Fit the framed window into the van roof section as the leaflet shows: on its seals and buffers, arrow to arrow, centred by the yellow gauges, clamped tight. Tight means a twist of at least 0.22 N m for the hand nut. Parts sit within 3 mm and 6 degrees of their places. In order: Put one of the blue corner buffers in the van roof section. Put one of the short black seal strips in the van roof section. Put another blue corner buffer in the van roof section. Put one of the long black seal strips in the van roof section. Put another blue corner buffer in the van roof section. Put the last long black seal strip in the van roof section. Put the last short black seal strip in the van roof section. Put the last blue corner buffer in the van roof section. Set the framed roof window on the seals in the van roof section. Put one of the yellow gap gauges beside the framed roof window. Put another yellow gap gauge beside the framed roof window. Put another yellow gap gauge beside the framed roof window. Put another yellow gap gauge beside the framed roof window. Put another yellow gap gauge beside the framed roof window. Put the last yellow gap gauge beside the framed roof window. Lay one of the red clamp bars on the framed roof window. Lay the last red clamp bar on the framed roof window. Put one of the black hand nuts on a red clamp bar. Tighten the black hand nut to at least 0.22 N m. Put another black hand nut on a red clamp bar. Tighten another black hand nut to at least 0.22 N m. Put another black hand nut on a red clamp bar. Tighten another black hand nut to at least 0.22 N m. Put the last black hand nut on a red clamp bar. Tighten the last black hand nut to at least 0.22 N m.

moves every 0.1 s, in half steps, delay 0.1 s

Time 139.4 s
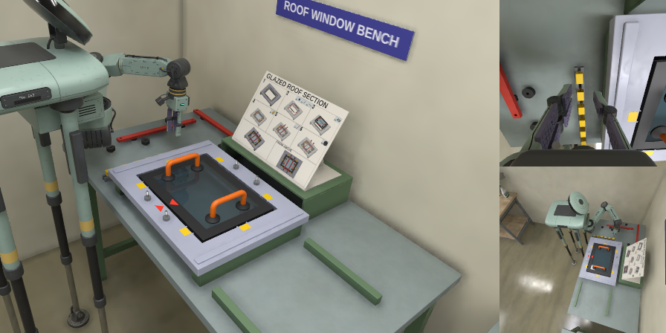C532 R439702639497600496559498419037e354657660

R469530560507500496500
R476526550
R480520539505500497500
R488514526
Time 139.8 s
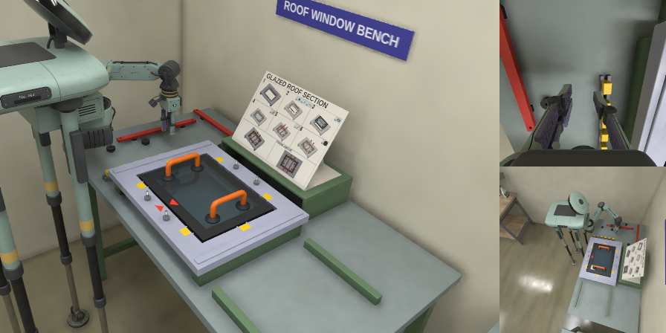C532 R433708650500600499559499419037e345663658

R492508517
R496504507502500500500
hold
hold
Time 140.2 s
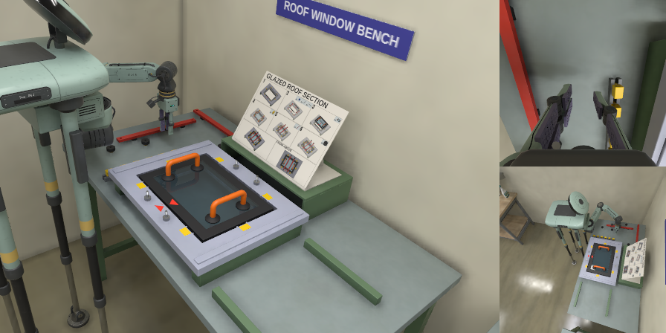C532 R432709652500600500559500419037e343664657

R500500500
hold
hold
R502500500
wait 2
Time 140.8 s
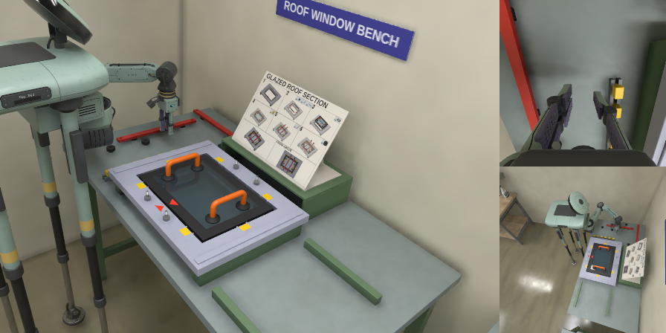C532 R433709653500600500559500419037e344664657

hold
B498499500
B491497501
B480493502
B467488504
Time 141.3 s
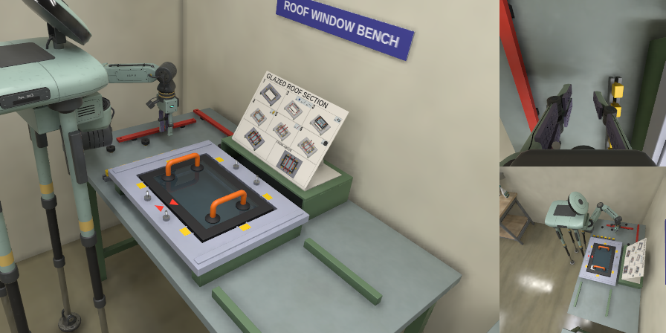C532 R430709649500600500559500419037e341664654

B457484505
B448480505
B444479505
B442479506
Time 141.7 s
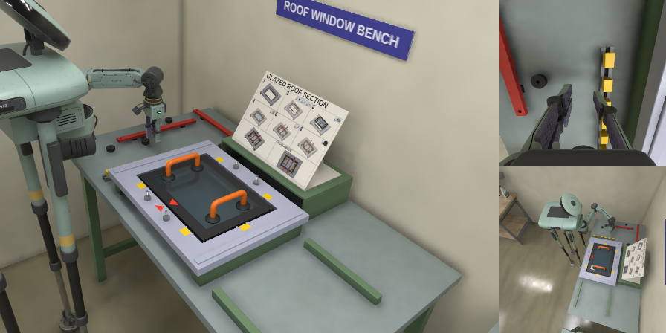C532 R419709630500600500560500420037e330664633

B441478506
B444479506
B451481505
B459484505
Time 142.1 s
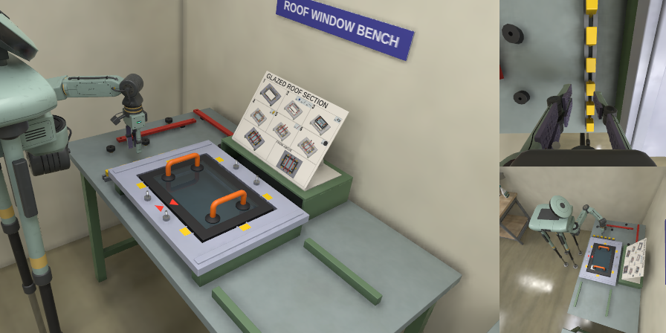C532 R406709607500600501562500421037e317664609

B469489504
B479493502
hold
hold
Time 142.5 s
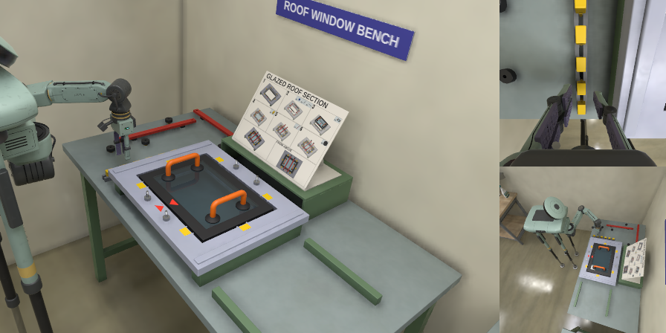C532 R401709598500600501562500422037e311664599

hold
hold
hold
hold
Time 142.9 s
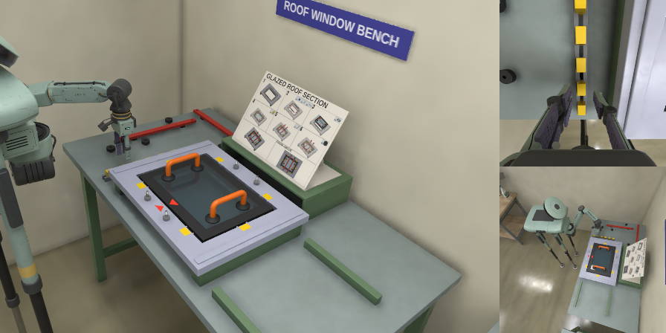C532 R401709599500600500562500422037e312664600

hold
R496510499
R492520500
R492522500500498500500
R494518501
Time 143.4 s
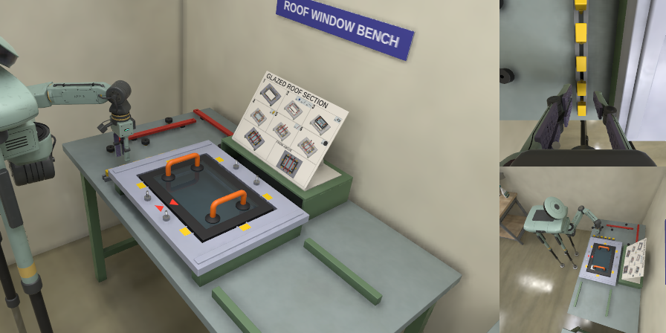C532 R400712599500600500563500422037e310666599

hold
hold
R500500500
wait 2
R500512500
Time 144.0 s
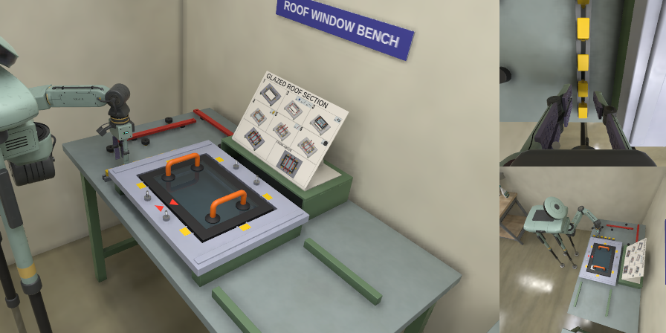C532 R399714599500600500563500422037e310667599

R500524500
R502532500500498500500
R502534499
R500530498
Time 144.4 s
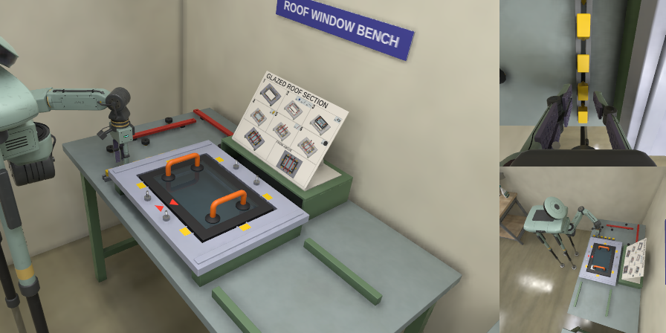C532 R399720599500600500564500423037e310670600

R498522500
R500512502
R500508500
Re498496500
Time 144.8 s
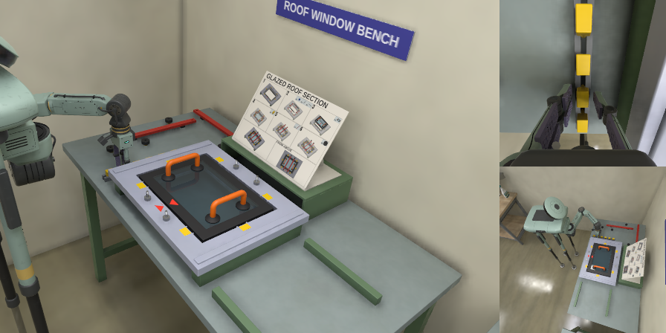C532 R399723599500600500563500423037e309672600

hold
hold
R500500500500500500474
hold
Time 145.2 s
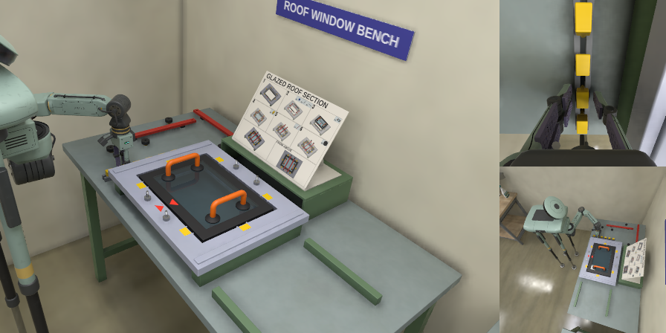C532 R399724599500600500563500423037e309672600

hold
hold
hold
hold
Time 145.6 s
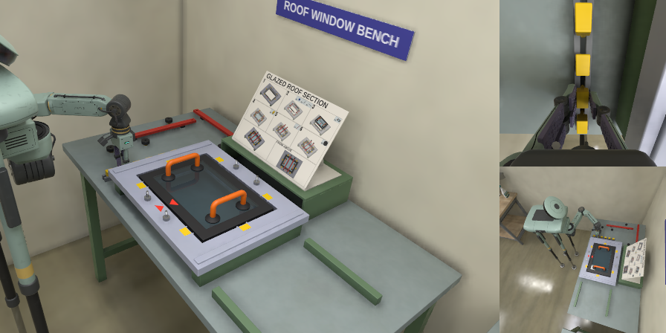C532 R399723599500600500563500423020e309671600

hold
hold
hold
hold
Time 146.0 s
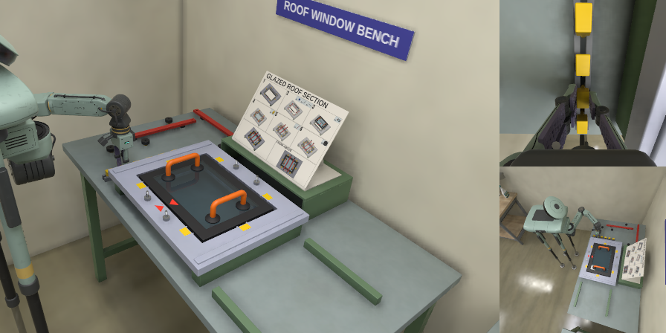C532 R399724599500600500563500423019e309671600

R500486500
R500468500
R503444497500504500500
R507426489500510500500
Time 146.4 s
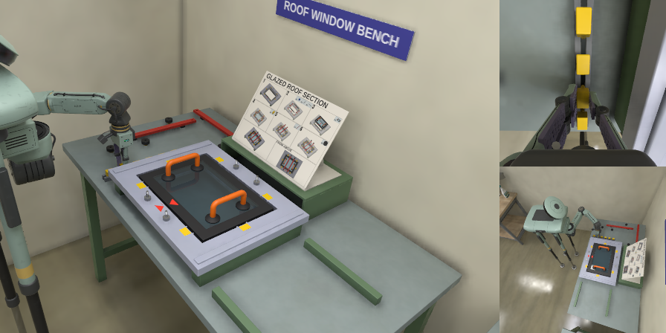C532 R399719599500600501563500423019e310668600

R513412479500520502500e515426495
R520406470500528502500e526416494
R525416465500534500500e533448502
R525432463498538500500e537470509
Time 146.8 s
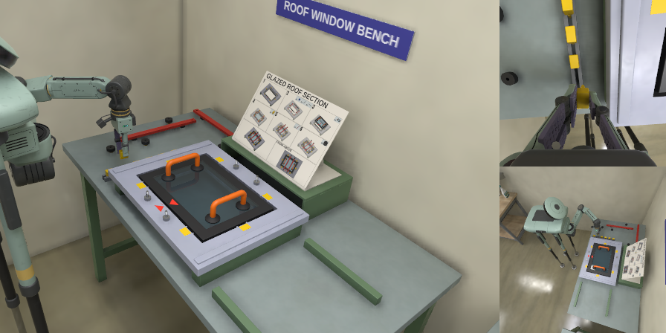C532 R403699594500600501550501413019e315655599

R525458463498538501500
R525480463500538502500e538490513
R525492463500538500500e526474502
R525494463500538500500e525466498
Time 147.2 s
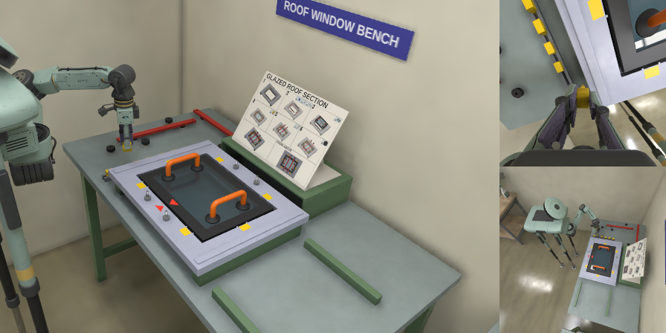C532 R408691586500600501523501403019e323650601

R525494463498538500500e532484506
R525494463498536500500
R525496465500536500500
R523498462500538500500
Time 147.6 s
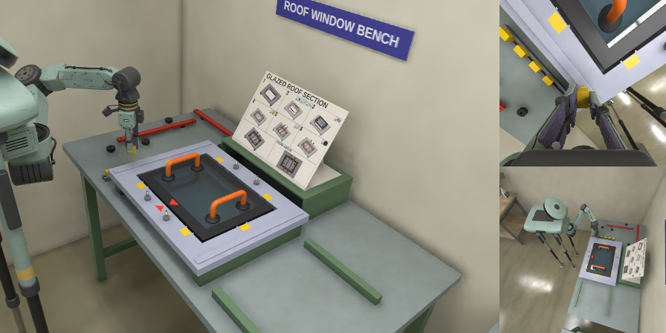C532 R415690576500600501490501400019e331648603

R523498462498536500500
R525498465498536500500
R525500463500538500500e543500508
R525502463500538500500e544498506
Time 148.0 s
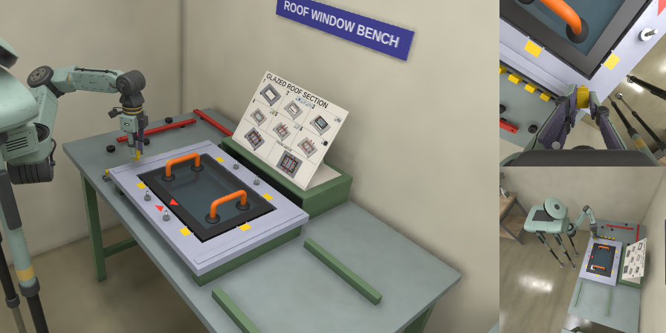C532 R419690570500600500466500406019e341649606

R525504463500538500500
R525504465500536500500
R525504463500536500500
R523506464499536498500
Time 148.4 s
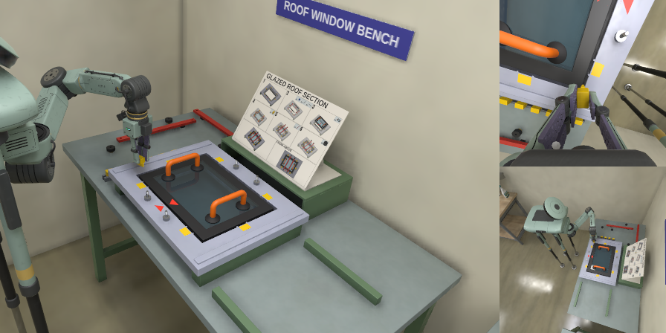C532 R425690561499600501441500419019e352650607

R522510468499534498500
R519516474500528500500
R510530482500518500500e520510501
R505540489500510500500
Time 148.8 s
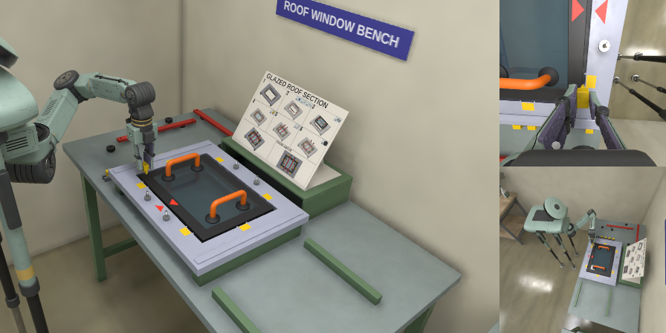C532 R429695555500600500423500436019e359653608

R503536497
R502524499
R500512500
hold
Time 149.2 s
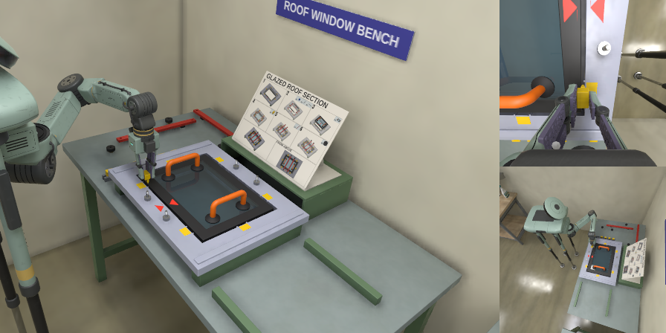C532 R430700554500600500422500437019e360656608

hold
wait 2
R500500500
R500504500
R500508500500502500500
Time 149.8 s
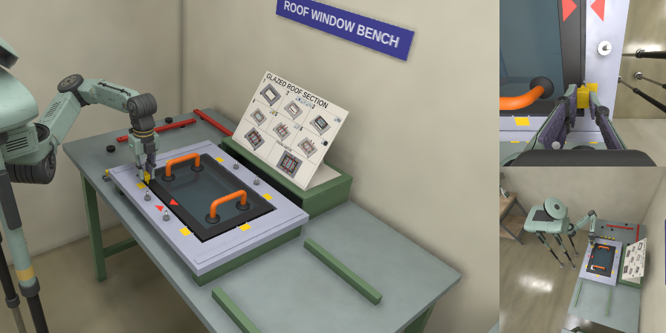C532 R430701554500600500422500437019e360656608

R500510500
R500510500
R500510500
R500512500
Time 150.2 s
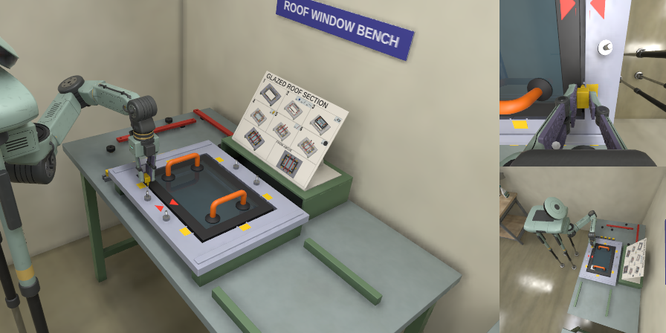C532 R430703554500600500422500438019e360657609

R500512500
R500512500
R500510500
R500514500
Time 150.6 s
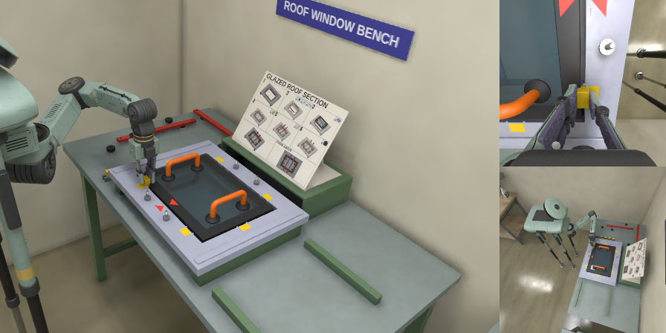C532 R430705554500600500422500437019e360658609

R500514500
R500508500
hold
hold
R500504500500500500512
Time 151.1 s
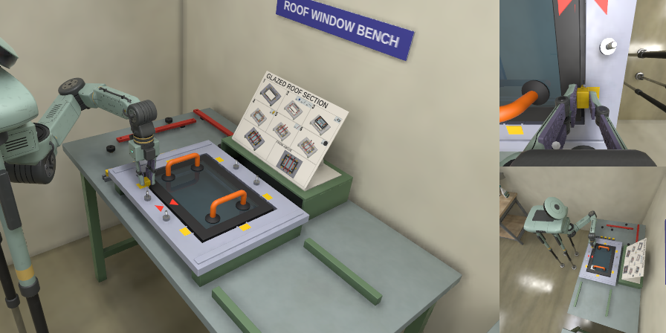C532 R430706554500600500422500437019e360659609

R500500500
R500490500
R500476500e499480496
R495460503500496500500
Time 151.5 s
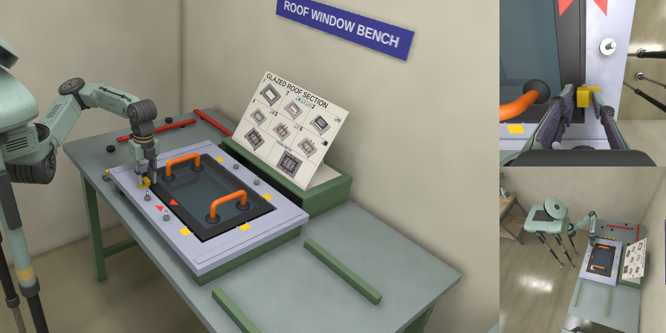C532 R430704554500600500422500437031e359658609

R490448508500488500500
R481458518500478500500
R473476526500470500500
R466488529500466502500
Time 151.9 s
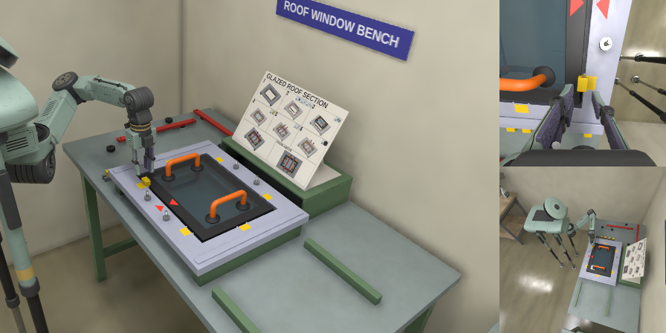C532 R425695558500600500435500424031e353654608

R466492529500464502506e446486493
R466494529500462500500
R466498529500462500500
R468500529500464500500
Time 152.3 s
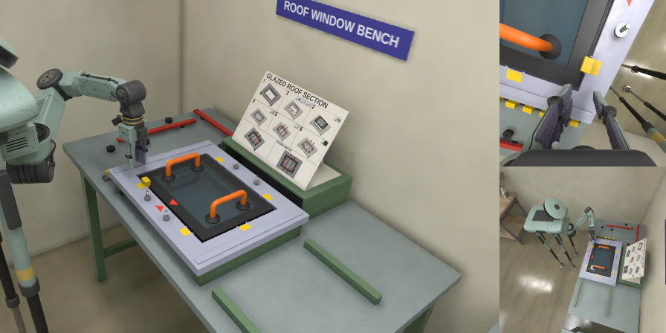C532 R417694565500600500459500409037e341652607

R468500529500464500500
R466500529502464500500
R466502531501464502500e446492485
R468504529500464502500e446492483
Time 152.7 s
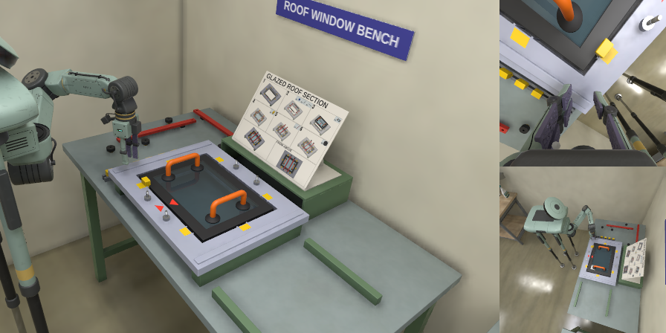C532 R411694571500600501482501402037e329651604

R468504529500464500500
R466504529500464500500
R467506527500464500500
R469508527500464500500
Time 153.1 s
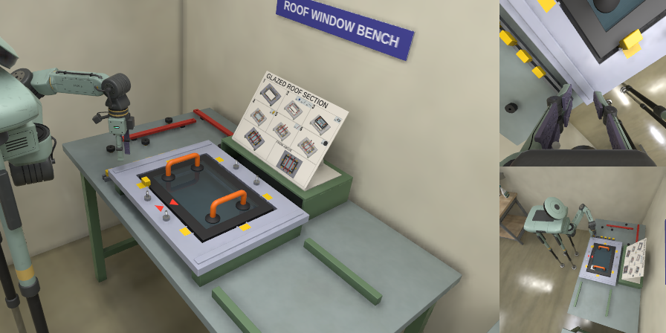C532 R404695577500600500509500400037e318651600

R468510531500464500500
R466510531500464500500e457496473
R466510529500464500500
R469514527500464500500
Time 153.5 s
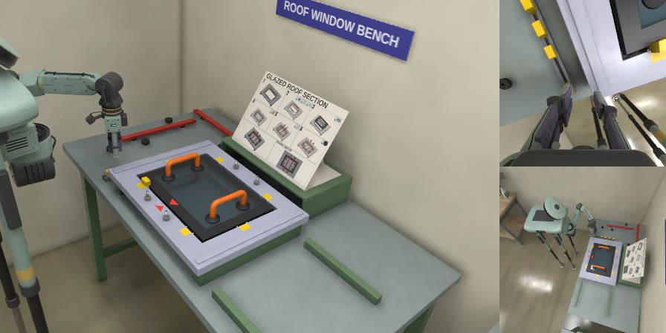C532 R395698584501600500540500408037e308652594

R468522529502466500500
R471536526501468502500
R476548521500474502500
R482552516500482500500e478518489
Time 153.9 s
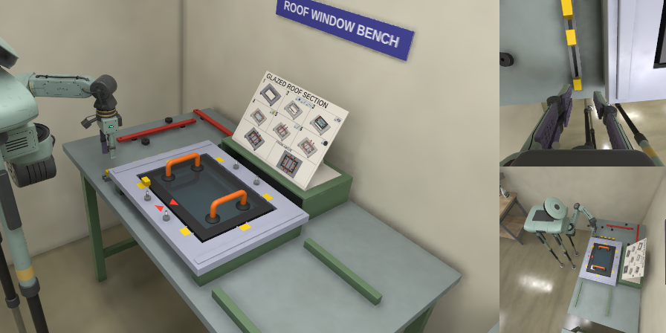C532 R390705589500600500558500418037e301655590

R487546509500488500500e483514492
R495534505500494500500
R498522501
R500512500502498500500
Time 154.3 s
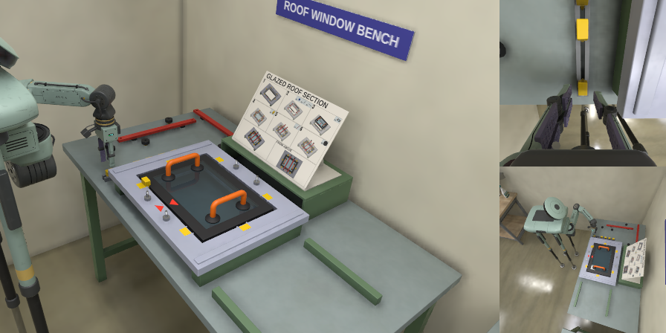C532 R388713590500600500562500422037e298658590

hold
R500500500
hold
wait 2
R500510500
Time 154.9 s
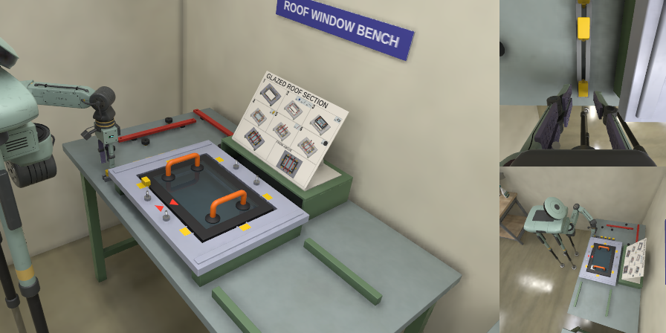C532 R388714590499600501563501422037e298658590

R500524500
R500532500
R500532500
R500528500
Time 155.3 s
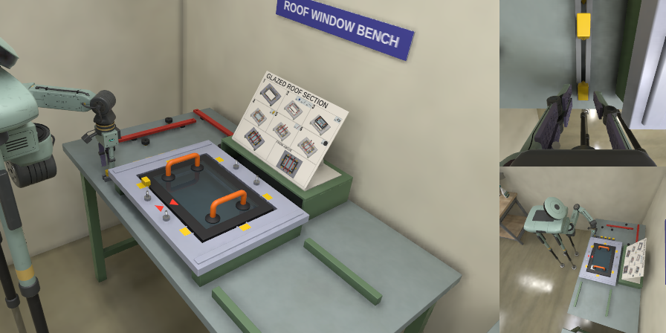C532 R388719590499600500563501422037e298661590

R500524498
R500514500
R500508500
hold
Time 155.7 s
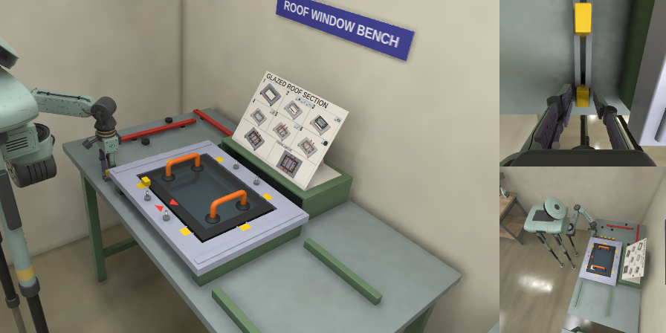C532 R388723590499600500563501422037e298663591

hold
R500500500500500498474
hold
hold
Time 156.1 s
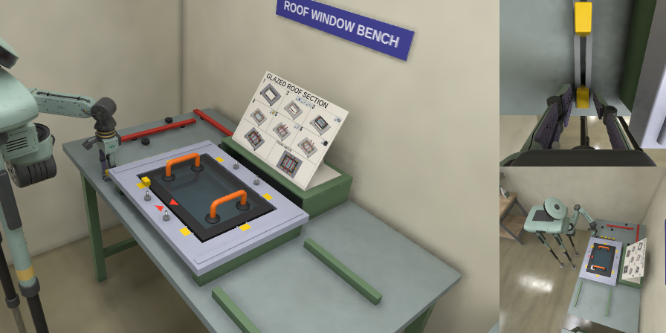C532 R388724590500600501563500422036e298664590

hold
hold
hold
hold
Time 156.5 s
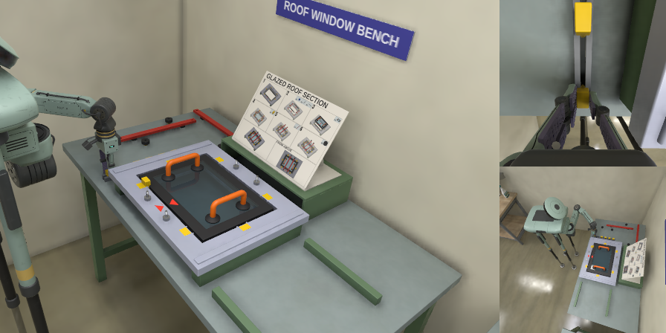C532 R388724590500600501563500422020e298664590

hold
hold
hold
R500486500
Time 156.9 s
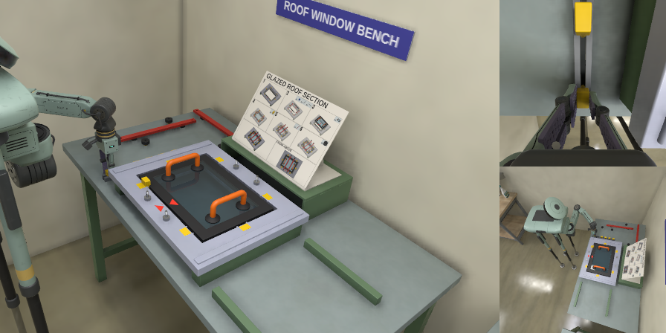C532 R388724590500600501563500422019e298663590

R500468500e503480497
R505446497500502502500e506468499
R511426490500506500500e515460499
R520414478500510500500e524454504
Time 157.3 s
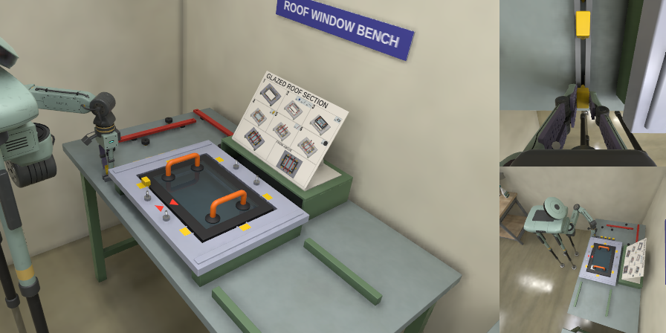C532 R389715590500600501562501421019e299657590

R531410466498516500500e538454511
R539420456498522501500e551458520
R549428448498526501500e564456524
R558450438500530500500e575462528
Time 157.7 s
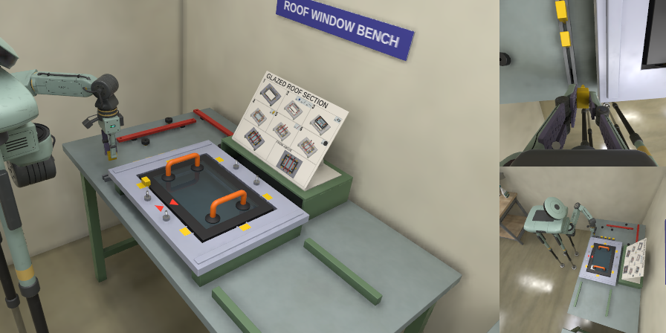C532 R396696582500600501551501414019e310647594

R566470429500536500500e588464529
R570480424498538500500
R572482423498538500500
R570482424498538500500e620502533
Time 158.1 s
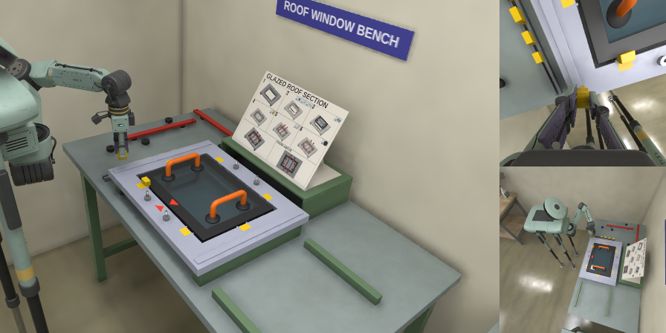C532 R413688564500600501523501403019e331640600

R569484426498536500500e623506525
R572484425499538498500
R569486426500536498500
R570490422500538498500e629508494
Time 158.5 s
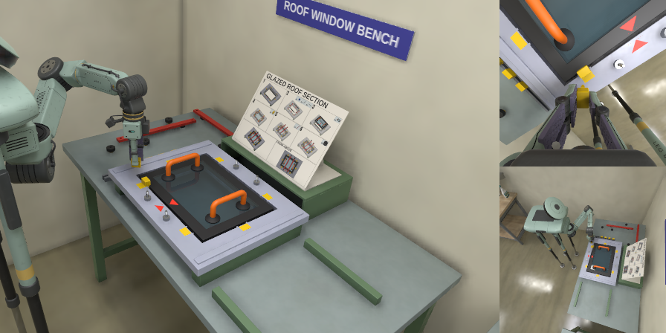C532 R426685550500600500499500400019e357638602

R570494424500538500500e630518488
R570500424498538500500e617506475
R567502426500536500500
R570504424500536498500
